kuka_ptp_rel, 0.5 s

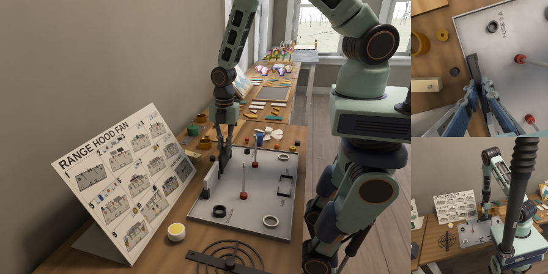R joints -22 44 -12 118 26 20 -101, 438 87 71, 1 0 -100, -100 -1 -1, 11. Torso joints 441. Base. Camera 176 883 535, 35 -83 -44, -93 -37 -5

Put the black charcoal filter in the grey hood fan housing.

PTP_REL {A1 -0.13, A2 -0.06, A3 -0.11, A4 0.00, A5 -0.08, A6 0.05, A7 0.08}
GRIP(20.7)
